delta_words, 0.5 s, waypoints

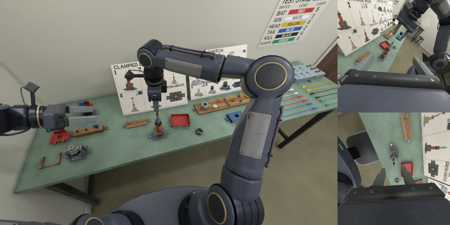R -52 444 415, 0 100 0, -5 0 100, 46. L -274 387 317, 84 38 39, 53 -44 -72, 110. Base. Camera 696, 0 77 64, 100 0 0

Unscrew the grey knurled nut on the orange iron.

R down 115 away 1 close 6 L right 0 tipaway 0 B500500500
